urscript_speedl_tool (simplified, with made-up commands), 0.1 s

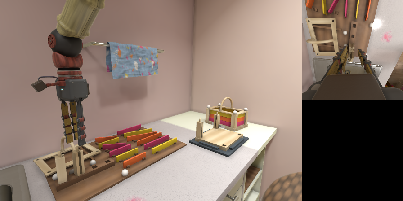R -232 197 463, 1 100 1, 80 -1 -61, 38. Base. Camera 351, 0 18 98, 100 1 0

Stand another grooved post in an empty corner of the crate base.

speedl(in_tool([-0.007, 0.000, 0.000, 0.00, 0.00, 0.00]), a=5)
rq_move(182)
set_base([0.000, 0.000, 0.00])
